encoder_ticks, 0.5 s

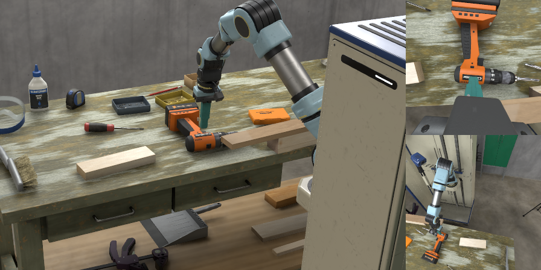R joints 61 38 -28 98 23 41 -1, 250 -707 892, -2 -14 -99, -99 13 0, 0. Torso joints 627. Camera 1174 1045 1841, -42 -79 -45, -89 45 4
2738,2484,1735,3167,2304,2512,2040,0,627

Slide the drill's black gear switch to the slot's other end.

2722,2450,1736,3247,2303,2465,2035,0,627
